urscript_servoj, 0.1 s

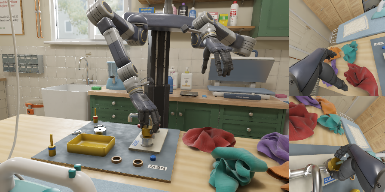R joints 44 99 -146 88 -12 -4 126, 525 -267 89, 1 1 -100, 92 39 1, 48, tips 15 15 125, 24 78 125, 6 79 126, -10 40 66, -22 39 60. L joints 10 82 -73 87 45 -94 67, 546 -16 309, 0 0 -100, -100 0 0, 96, tips 15 12 123, 21 -106 124, 4 -106 125, -13 -107 122, -28 -104 102. Torso joints 719. Base. Camera 1223 -491 352, -94 28 -18, 28 96 3
servoj([0.7751, 1.7326, -2.5503, 1.5318, -0.2124, -0.0641, 2.2015]) # right
rq_move(126) # right
set_thumb([0.015, 0.015, 0.125]) # right
set_index([0.024, 0.078, 0.125]) # right
set_middle([0.006, 0.079, 0.126]) # right
set_ring([-0.010, 0.040, 0.066]) # right
set_little([-0.022, 0.039, 0.060]) # right
servoj([0.1750, 1.4258, -1.2726, 1.5111, 0.7822, -1.6369, 1.1776]) # left
rq_move(0) # left
set_thumb([0.015, 0.012, 0.123]) # left
set_index([0.021, -0.106, 0.124]) # left
set_middle([0.004, -0.106, 0.125]) # left
set_ring([-0.013, -0.107, 0.122]) # left
set_little([-0.028, -0.104, 0.102]) # left
set_torso([0.719])
set_base([0.000, 0.000, 0.0000])

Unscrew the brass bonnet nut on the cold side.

servoj([0.7804, 1.7215, -2.5307, 1.5475, 0.2307, -0.1208, 1.7937]) # right
set_thumb([0.015, 0.016, 0.125]) # right
set_middle([0.006, 0.078, 0.126]) # right
servoj([0.1754, 1.4237, -1.2742, 1.5117, 0.7806, -1.6354, 1.1787]) # left
set_torso([0.720])
set_base([0.000, 0.000, 0.0002])
